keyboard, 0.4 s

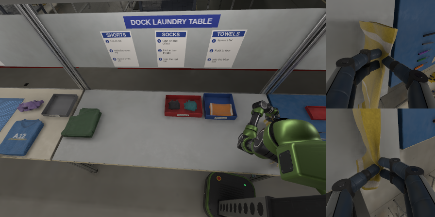R 799 1101 294, 47 88 -9, 86 -48 -15, 0, tips 0 -10 144, 12 5 146, -12 4 146. L 853 1100 594, 49 87 -8, 85 -50 -15, 0, tips 0 10 145, 12 -6 146, -12 -7 146. Base. Camera 1248, -4 83 55, 100 5 0

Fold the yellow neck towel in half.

R> a43 f21 w7 l4 L> a42 f21 w8 k1 l5
